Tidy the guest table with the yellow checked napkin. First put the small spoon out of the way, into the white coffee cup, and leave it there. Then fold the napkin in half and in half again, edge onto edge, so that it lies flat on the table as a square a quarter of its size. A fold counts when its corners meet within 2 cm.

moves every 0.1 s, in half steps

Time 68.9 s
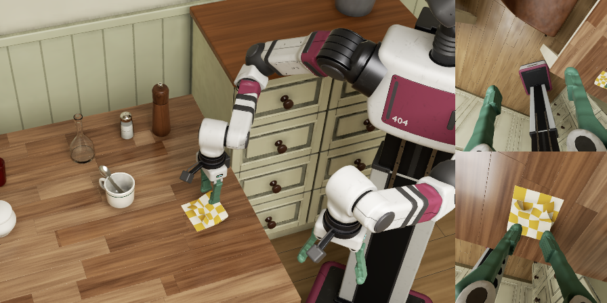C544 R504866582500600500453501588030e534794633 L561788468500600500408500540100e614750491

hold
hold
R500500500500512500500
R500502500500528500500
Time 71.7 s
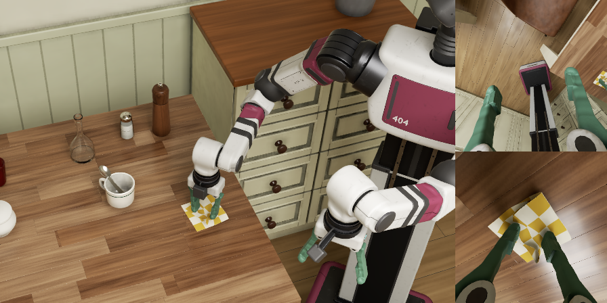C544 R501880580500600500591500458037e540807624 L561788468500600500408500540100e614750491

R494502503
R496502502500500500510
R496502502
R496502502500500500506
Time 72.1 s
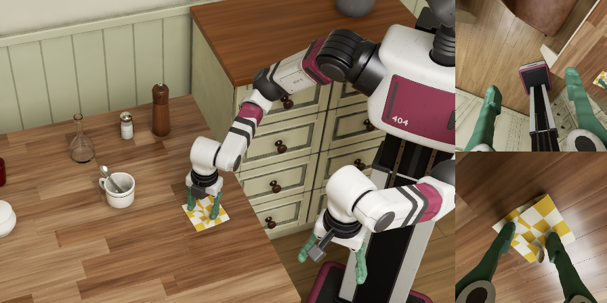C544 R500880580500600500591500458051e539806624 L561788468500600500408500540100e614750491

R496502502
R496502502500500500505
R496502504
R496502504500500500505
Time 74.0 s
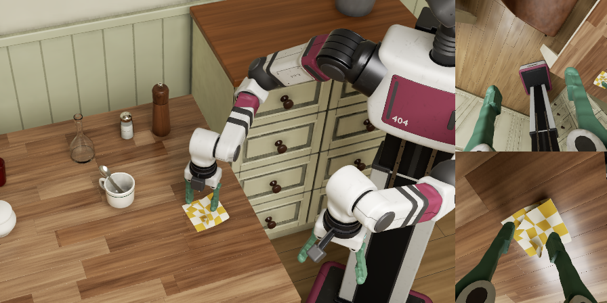C544 R500874582500600500595500470048e537801629 L561788468500600500408500540100e614750491

R515500509500458500500
R513500509500466500490
R508508505500480500500
R502516500500494500504
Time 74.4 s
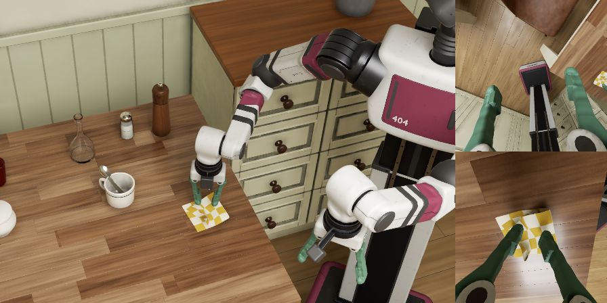C544 R502875584499600500600501495027e539801631 L561788468500600500408500540100e614750491

R498520500
R498522500
R500520500
R500514500
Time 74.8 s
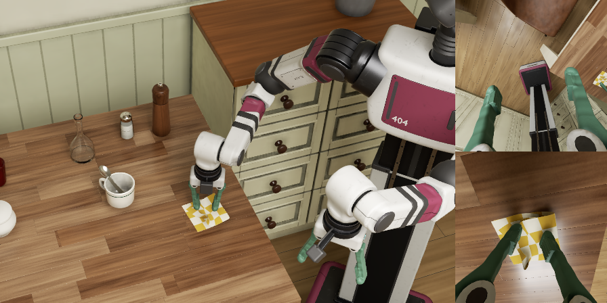C544 R502880584499600500600501495031e541804628 L561788468500600500408500540100e614750491

R500508500
R500504500500500500504
R498504500
R496504500500500500508
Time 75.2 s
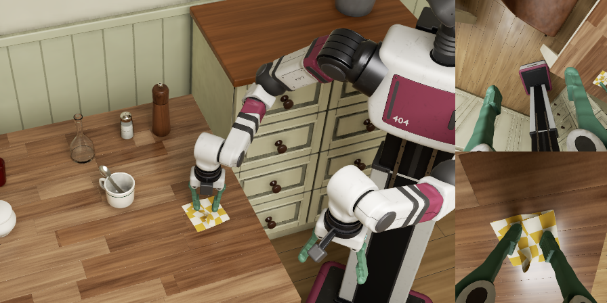C544 R502880584499600500600501495031e541804628 L562788468500600500408500540100e614750491

R494504499
R496504502500500500507
R496504502
R496504500500502500505
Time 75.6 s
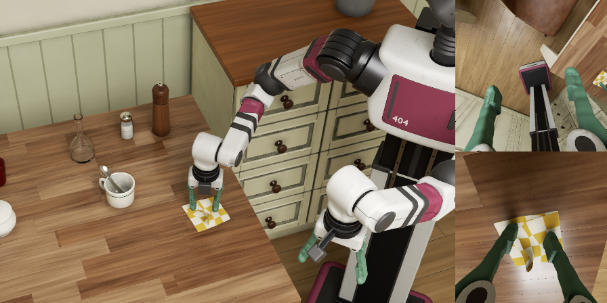C544 R501880584500600500600500495042e540804627 L561788468500600500408500540100e614750491

R496504500
R496504502500500500505
R496504502
R496504500500500500505
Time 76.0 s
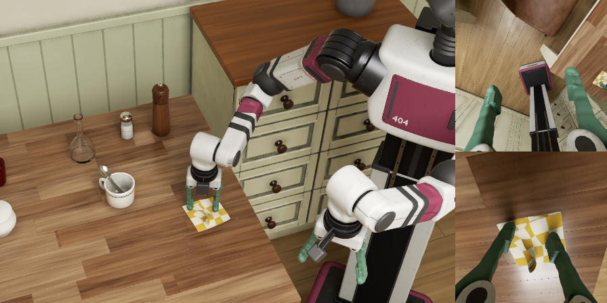C544 R500880584500600500600500495050e539804627 L561788468500600500408500540100e614750491

R496504502
R496504502
hold
hold
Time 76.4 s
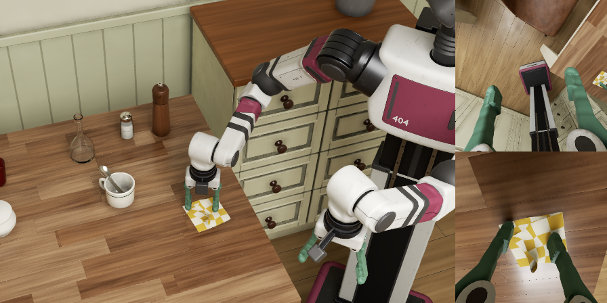C544 R499880584500600500600500495055e539804627 L561788468500600500408500540100e614750491

hold
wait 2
R498494502
R498484502
R500474500
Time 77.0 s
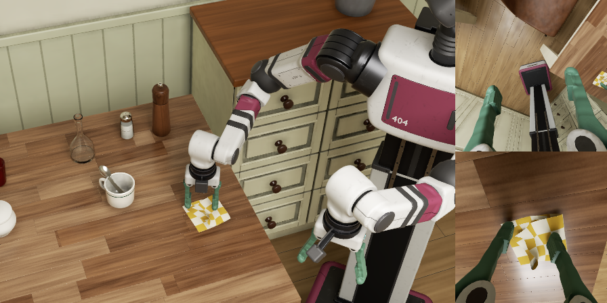C544 R499878584500600500600500495055e538802628 L561788468500600500408500540100e614750491

R502466498500500502460
R504476496500492500500
R509492495500480500500
R517500488500462500500
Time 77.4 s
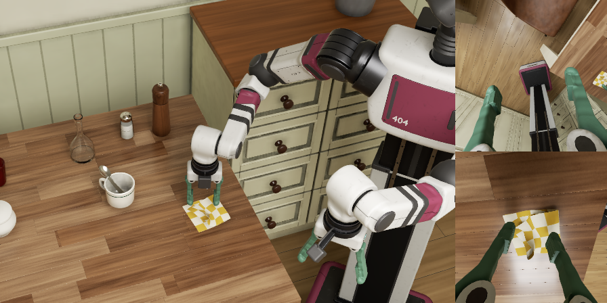C544 R500874583499600500600501506048e537799630 L561788468500600500408500540100e614750491

R528500481500444500500
R532500477500432500500
R534500477500428500500
R530498481500440500500
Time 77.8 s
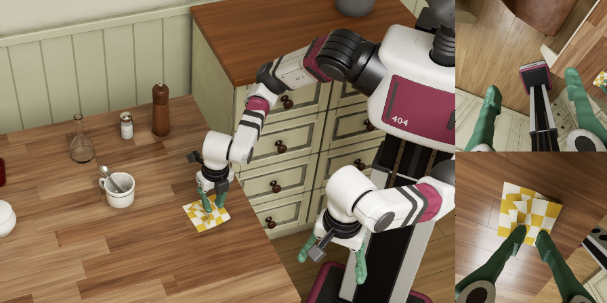C544 R507874578499600499584501554015e542804628 L561788468500600500408500540100e614750491

R521500486500456500500
R511512493500476500500
R502524496
R500526498
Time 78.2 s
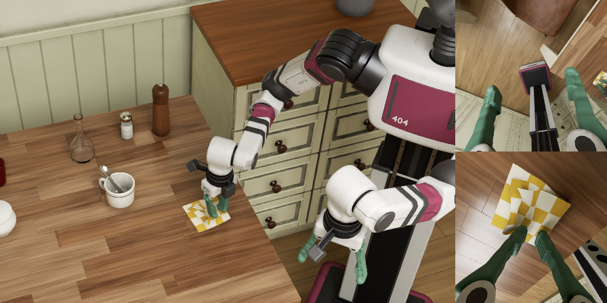C544 R509877577499600499575501567015e546808626 L561788468500600500408500540100e614750491

R500524500
R500518502
R500514500
hold
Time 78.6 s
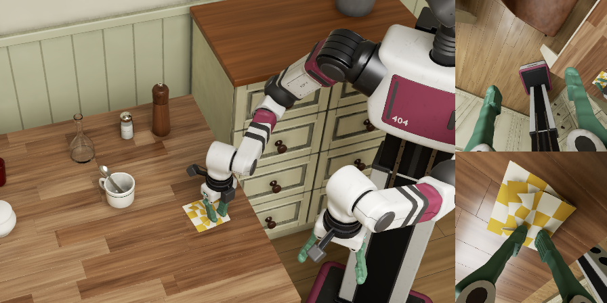C544 R509880577499600499575501566015e547811624 L561788468500600500408500540100e614750491

R502502500500500500506
R498504498
R496502498500500500511
R494502495
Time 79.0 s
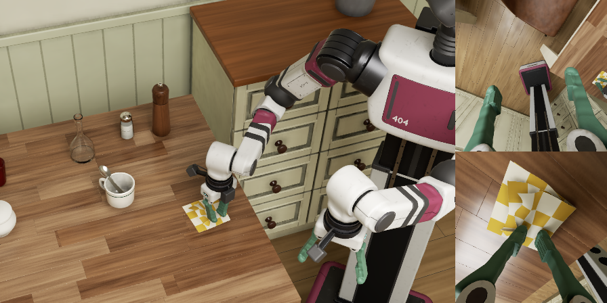C544 R509880577499600500575501567017e547811624 L561788468500600500408500540100e614750491

R494502495500500500516
R494502495
R496502498500500498510
R496502498
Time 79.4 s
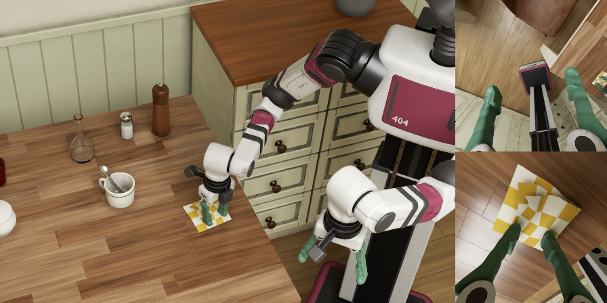C544 R508880575500600500574500567036e546811622 L561788468500600500408500540100e614750491

R496502498500502500507
R496502498
R496504498500500500507
R496502496
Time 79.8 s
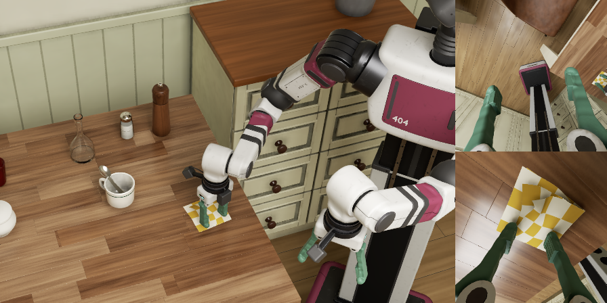C544 R507880574500600500574500567047e545811621 L561788468500600500408500540100e614750491

R496502498500500500508
R494504497
R496504498
hold
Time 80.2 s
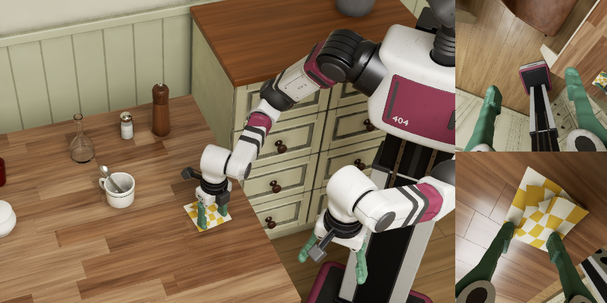C544 R506880574500600500574500567053e544811620 L561788468500600500408500540100e614750491

R498502500
hold
hold
hold
R498494500
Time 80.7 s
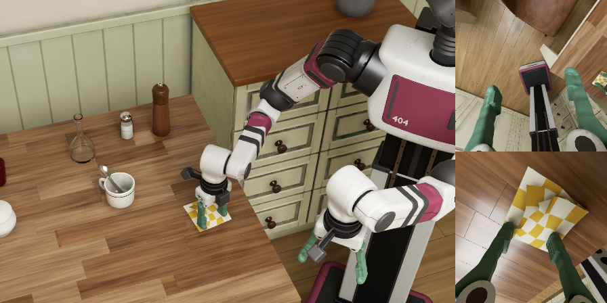C544 R506880574500600500575500567053e544811620 L561788468500600500408500540100e614750491

R500482500
R500472500
R500468500500500500461
R500478502500492500500
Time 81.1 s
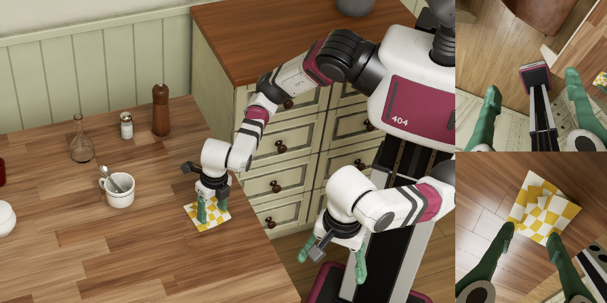C544 R506874574500600500574500567053e542808623 L561788468500600500408500540100e614750491

R500492502500482500500
R500498504500464500500
R499500506500448500500
R497500508500436500500
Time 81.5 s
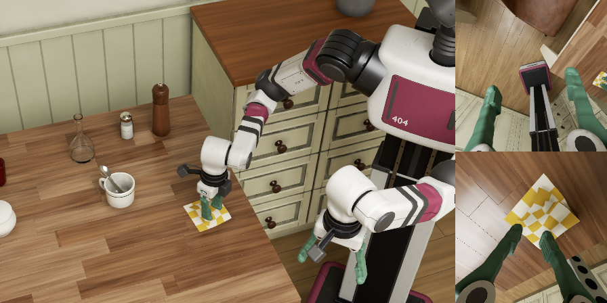C544 R506874575500600500549500587025e541807624 L561788468500600500408500540100e614750491

R497500510500428500500
R499500510500424500500
R499500508500422500500
R499500508500424500500
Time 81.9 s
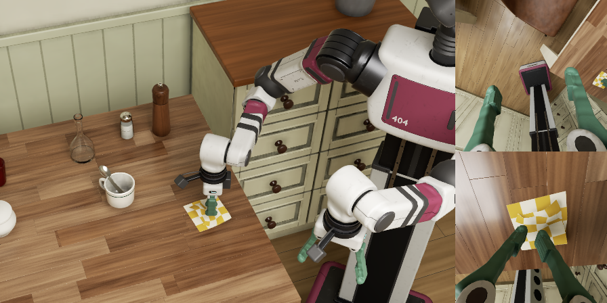C544 R505874577500600500492500600014e541805626 L561788468500600500408500540100e614750491

R499500508500430500500
R499500506500444500500
R500502504500458500503
R494512501500476500500
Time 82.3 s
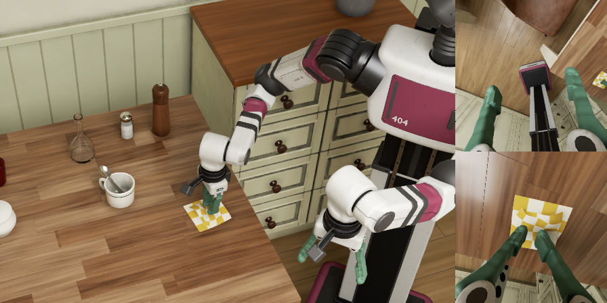C544 R505874578500600500455500589014e540805627 L561788468500600500408500540100e614750491

R490522499500494500506
R486524497
R482522494
R486520495500500500500
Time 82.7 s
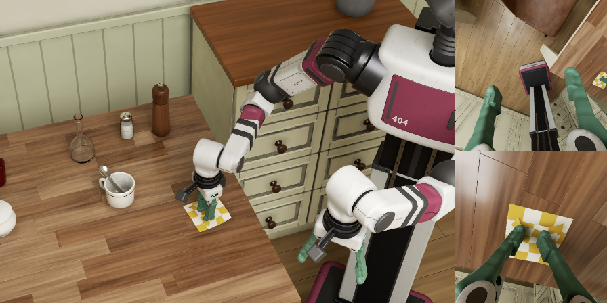C544 R502880577500600500454500589020e540807623 L561788468500600500408500540100e614750491

R492518495
R496510498
R498508498500500500504
R498506500
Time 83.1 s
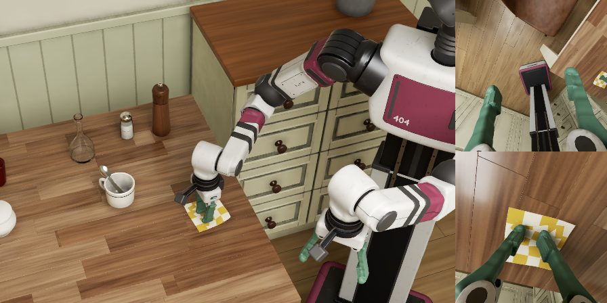C544 R501880577500600500454500589020e540808621 L562788469500600500408500540100e614750491

R496506502500500500507
R496506504
R496506504500502500510
R498506504
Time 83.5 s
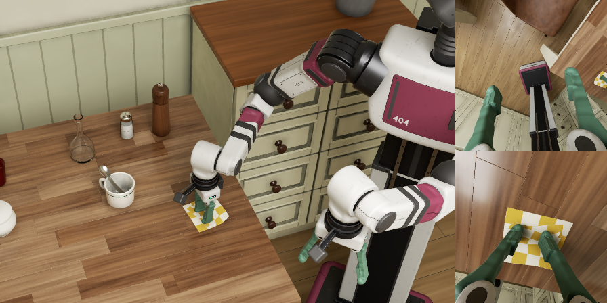C544 R501880577500600500454500589028e540808622 L562788468500600500408500540100e614750491

R498506504500500500507
R497506506
R497506506500500500505
hold
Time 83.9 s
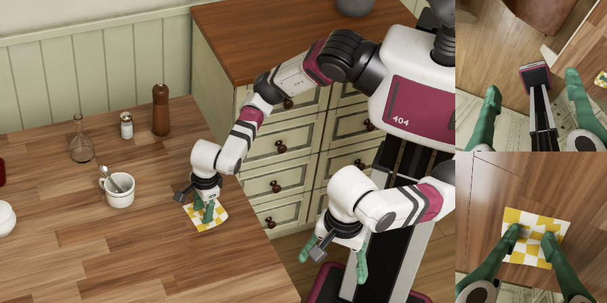C544 R500880578500600500453500588035e540807622 L562788468500600500408500540100e614750491

R498508504
hold
hold
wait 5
R498502500500500500500
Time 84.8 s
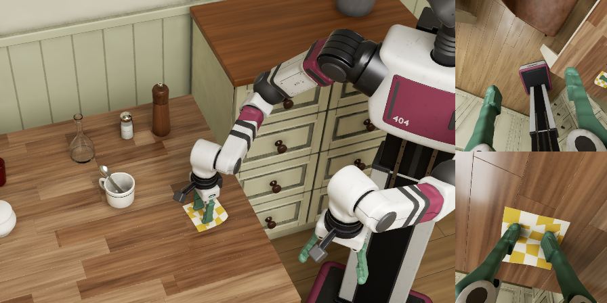C544 R500880578500600500453500588035e540807622 L562788468500600500408500540100e614750491

hold
hold
hold
R500500500
hold
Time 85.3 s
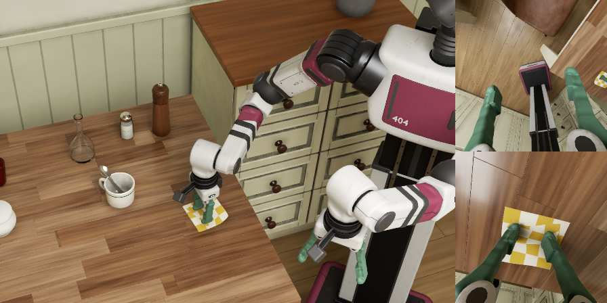C544 R500880578500600500453500588036e539807622 L561788468500600500408500540100e614750491

hold
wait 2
R500500500500500500504
hold
R500500500500500500507
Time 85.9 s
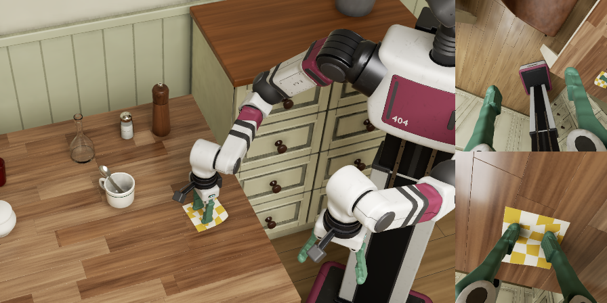C544 R500880578500600500453500588036e539807622 L561788468500600500408500540100e614750491

hold
hold
hold
R500500500500500500503
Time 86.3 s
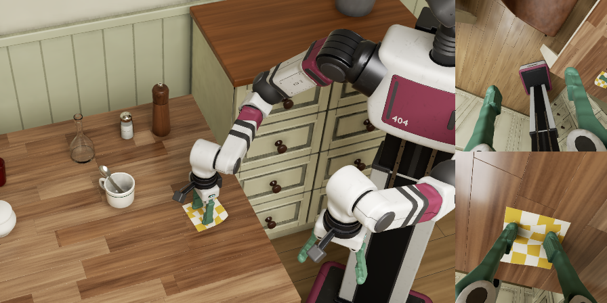C544 R500880578500600500453500588044e539807622 L561788468500600500408500540100e614750491

hold
hold
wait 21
R500496502
R502488504500502500500
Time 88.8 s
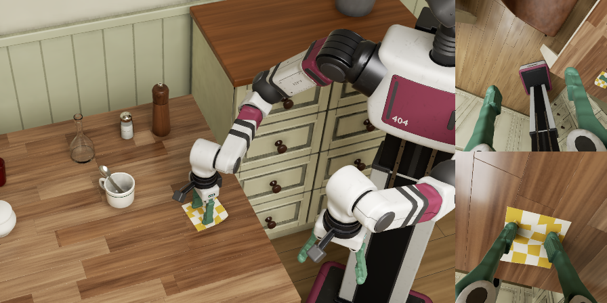C544 R500879578500600500453500589046e539807623 L561788468500600500408500540100e614750491

R502472504
R500460502
R500464500
R502476500500500498500
